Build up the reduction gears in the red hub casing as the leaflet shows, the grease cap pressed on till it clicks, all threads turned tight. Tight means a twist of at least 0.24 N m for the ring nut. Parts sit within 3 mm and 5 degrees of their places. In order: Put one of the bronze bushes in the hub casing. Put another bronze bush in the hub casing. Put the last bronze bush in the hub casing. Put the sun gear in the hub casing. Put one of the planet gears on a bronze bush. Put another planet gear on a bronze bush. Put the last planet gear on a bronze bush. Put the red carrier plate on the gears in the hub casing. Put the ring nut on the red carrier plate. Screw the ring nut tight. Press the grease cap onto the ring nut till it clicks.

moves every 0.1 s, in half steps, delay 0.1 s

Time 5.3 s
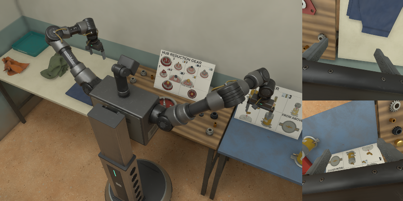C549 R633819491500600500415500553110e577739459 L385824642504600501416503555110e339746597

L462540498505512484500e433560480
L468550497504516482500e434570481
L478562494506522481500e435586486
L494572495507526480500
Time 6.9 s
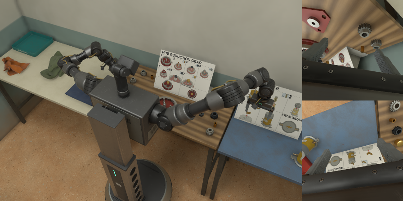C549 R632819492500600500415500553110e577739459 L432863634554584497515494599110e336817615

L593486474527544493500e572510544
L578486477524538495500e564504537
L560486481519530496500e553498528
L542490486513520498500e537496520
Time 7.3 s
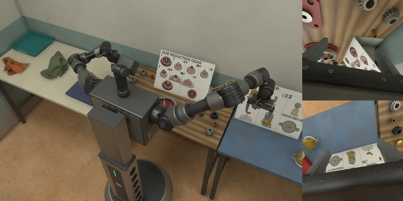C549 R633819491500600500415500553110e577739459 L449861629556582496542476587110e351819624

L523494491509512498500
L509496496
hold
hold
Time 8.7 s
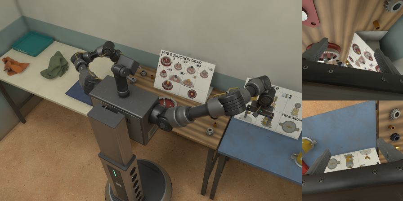C549 R629827483497600505410495543110e578745446 L454860628557582496548471583110e357819627

R463572470512470506500e507562422
R455582483515462507500e511576424
R447588499518456507500e512588429
R440592519519450506500e516598441
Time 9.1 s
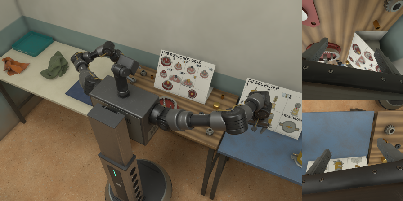C549 R622840479491599512403489523110e580755434 L454859628557582496548471583110e357819627

R435592543521444502500e519610451
R429586565524438499500e524614472
R424576586526432495500e527616490
R422562600527428493500e530610507
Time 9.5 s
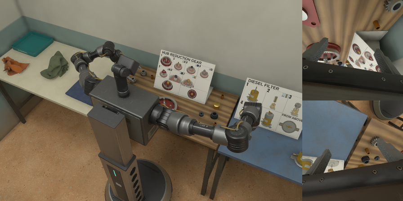C549 R609858488483596522403487482110e583776424 L454859628557582496548471583110e357819627

R420548611528426487500e533606528
R419534616530424483500
R422516617529426479500e532584553
R424504616529428476500e532572563
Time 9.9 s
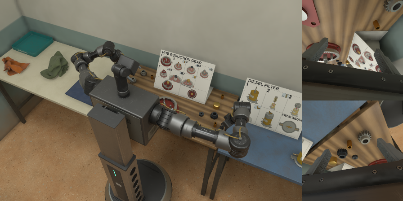C549 R591867512478592532428507430110e591801432 L454859628557582496548471583110e357819627

R429492609528432474500e529554570
R434484599525436474500e527538574
R441480585523442473500e523526572
R448478571519450476500e518518561
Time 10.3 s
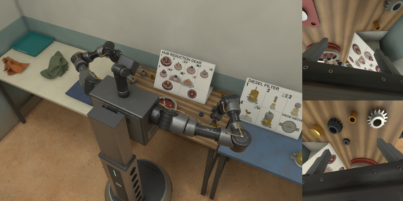C549 R579865530479590537464528411110e595808443 L454860628557582496548471583110e357819627

R455478558517458480500e514512552
R465482543514468482500e510506540
R475486531511476487500
R486490518507486492500
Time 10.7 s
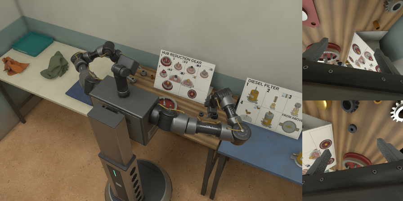C549 R571861542481589542495542409110e599811455 L454859628557582496548471583110e357819627

R493496508
hold
R500500500
hold
hold
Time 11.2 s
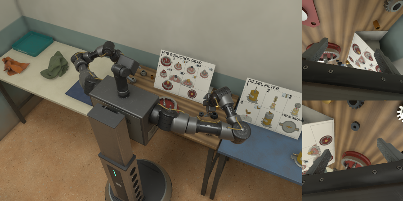C549 R570861543481588543498543410110e599811456 L454860628557582496548471583110e357819627

R513508491499500498500e499490488 L516504511e515496507
R524518482495500496500e498484484 L532510526499498506500e539486519
R533526473484502492500e502484503 L550516540497496517500e578472535
R537528470473502490460e507484530 L561520549496494528460e612454544
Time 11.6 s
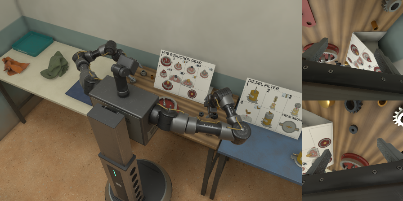C549 R574864540483591539499539408110e599809455 L459861632553584496548474583110e364817631

R537528470468502487460e510472544 L565524554496494535460e634440543
R536528471466502488460e510454547 L564524557497492540460e644432533
R535526470467502485500e508440548 L559526553497492540460e647428521
R535524467467504485500e507438550 L557528550496492538460e649432507
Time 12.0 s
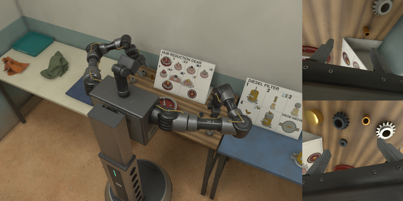C549 R581869534492598518500518402110e601801464 L471866643531595494549489586071e391804638

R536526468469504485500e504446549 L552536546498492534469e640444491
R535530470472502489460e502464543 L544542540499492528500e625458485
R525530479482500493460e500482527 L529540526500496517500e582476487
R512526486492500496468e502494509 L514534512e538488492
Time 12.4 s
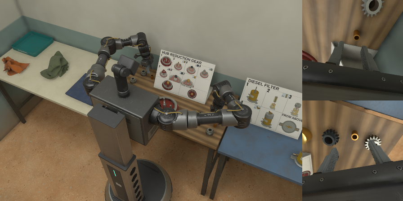C549 R588875529500600501500501400059e601794471 L480874651513599493546500589040e415796636

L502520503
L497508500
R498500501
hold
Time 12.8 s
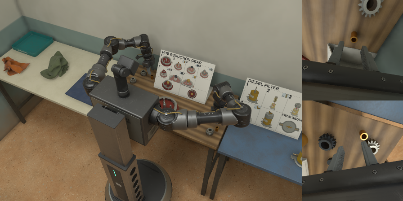C549 R588877528501600500499500400041e601794472 L480877651512599494546500589040e416795636

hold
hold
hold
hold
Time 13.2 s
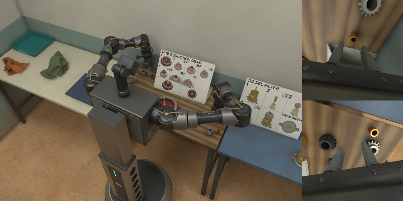C549 R588877528500600500499500400041e601794472 L480877651512599494546500589040e416795636

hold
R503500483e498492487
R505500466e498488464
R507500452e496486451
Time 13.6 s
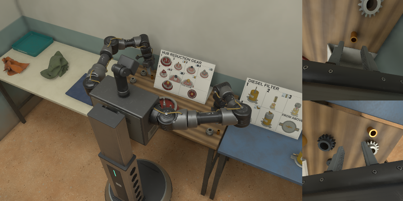C549 R588877525501600500499500400041e601792469 L480877652512599493546500589040e416795636

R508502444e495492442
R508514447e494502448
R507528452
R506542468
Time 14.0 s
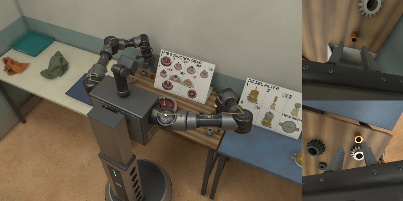C549 R590879516500600500499500400041e600792461 L480877651512599494546500589040e416795636

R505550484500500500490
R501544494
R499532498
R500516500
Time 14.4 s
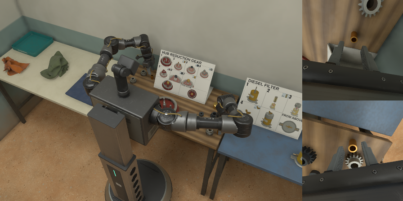C549 R591888513500600500500500400041e600796458 L480877651512599494546500589040e416795636

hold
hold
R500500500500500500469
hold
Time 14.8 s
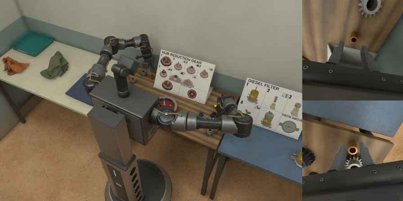C549 R591889513500600500500500400024e600797458 L480877651512599494546500589040e416795636

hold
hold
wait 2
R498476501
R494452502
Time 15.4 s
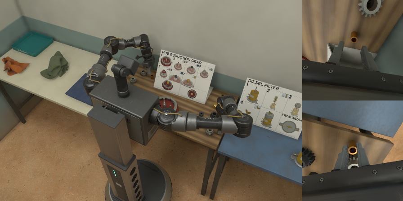C549 R591889513500600500500500400020e600797458 L480877651512599493546500589040e416795636

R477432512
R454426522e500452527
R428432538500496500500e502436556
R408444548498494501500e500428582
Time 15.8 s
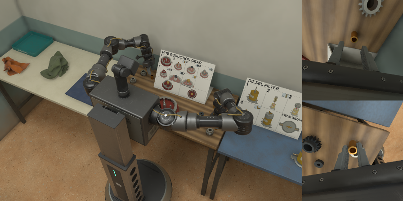C549 R583874517501600501500501400020e600788462 L480877651512599494546500589040e416795636

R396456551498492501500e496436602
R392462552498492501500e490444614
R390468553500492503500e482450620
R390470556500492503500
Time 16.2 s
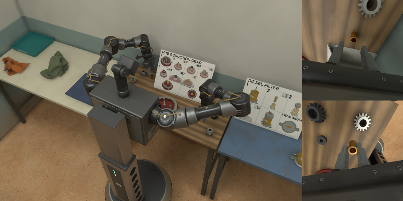C549 R565867525501600500505500400020e599779477 L480877651512599493546500589040e416795636

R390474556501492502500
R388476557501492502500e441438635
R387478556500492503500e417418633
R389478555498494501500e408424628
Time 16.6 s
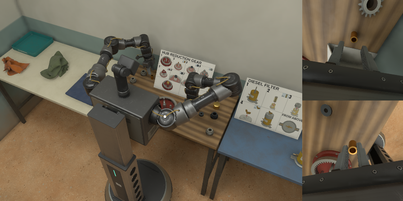C549 R544862536501600500510500401020e591768503 L481877651512599493546500589040e416795636

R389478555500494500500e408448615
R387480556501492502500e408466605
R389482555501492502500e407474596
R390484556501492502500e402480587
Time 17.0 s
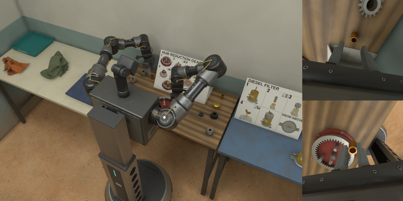C549 R519857548501600500516500401020e568755531 L480877651512599493546500589040e416795636

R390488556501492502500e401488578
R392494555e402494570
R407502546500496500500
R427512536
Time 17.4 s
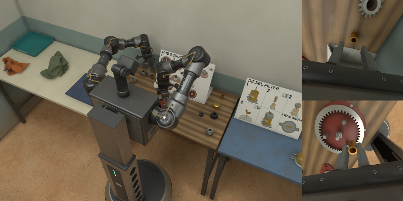C549 R498856559501600500519500402020e548753545 L480877651512599493546500589040e416795636

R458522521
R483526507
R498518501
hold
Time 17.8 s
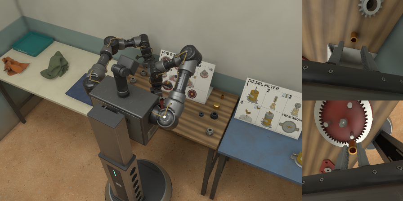C549 R493861561501600500520500402020e543757551 L480877651512599493546500589040e416795636

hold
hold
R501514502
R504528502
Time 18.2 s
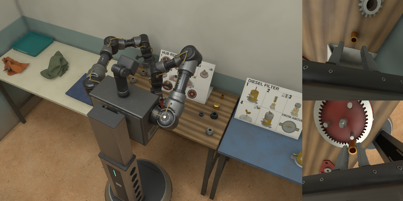C549 R493861562501600500520500402020e543758551 L480877651512599494546500589040e416795636

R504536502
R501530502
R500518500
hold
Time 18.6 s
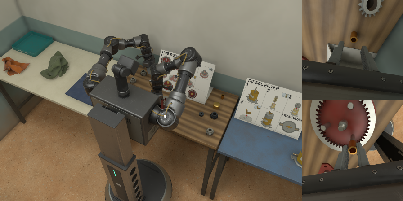C549 R493867562501600500520500402020e543763553 L480877651512599493546500589040e416795636

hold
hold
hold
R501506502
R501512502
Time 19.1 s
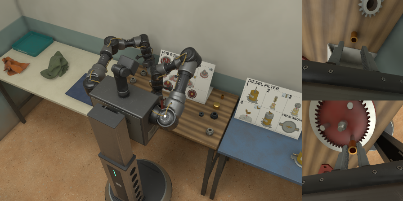C549 R493867562501600500520500402020e543764554 L480877651512599493546500589040e416795636

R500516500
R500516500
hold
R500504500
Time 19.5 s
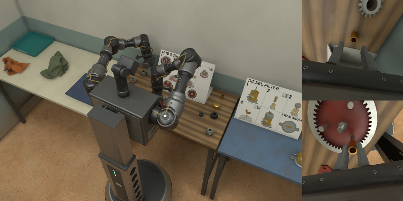C549 R493871562501600500520500402020e543766555 L480877651512599493546500589040e416795636

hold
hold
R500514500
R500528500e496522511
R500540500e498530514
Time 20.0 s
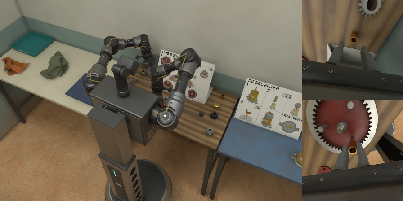C549 R493872562501600500520500402020e543769556 L480877651512599494546500589040e416795636

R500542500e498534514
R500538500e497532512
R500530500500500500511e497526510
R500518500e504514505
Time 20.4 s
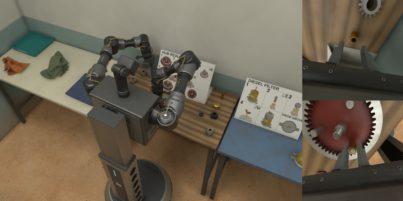C549 R493880562501600500520500402020e542775559 L480877651512599493546500589040e416795636

Re501504502
hold
hold
hold
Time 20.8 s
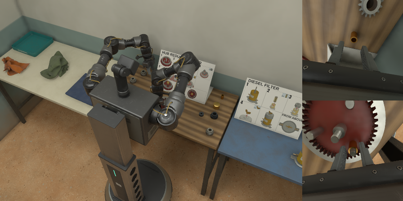C549 R493882562501600500520500402031e542775559 L480877651512599493546500589040e416795636

R500478500 L503514500e504500499
R500452500 L506532501e510502497
R506430501 L506546501
R514422502 L504548499500500500490
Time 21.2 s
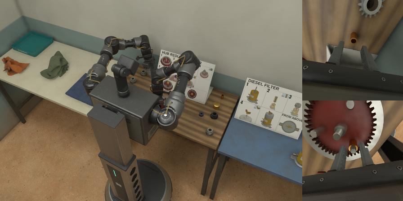C549 R493876562501600500520500402031e543768556 L481881652512599493547500589040e418796635

R543436511 L502542499
R575458517500500500510 L503532500
R601482522 L501518502
R613496526e581498445
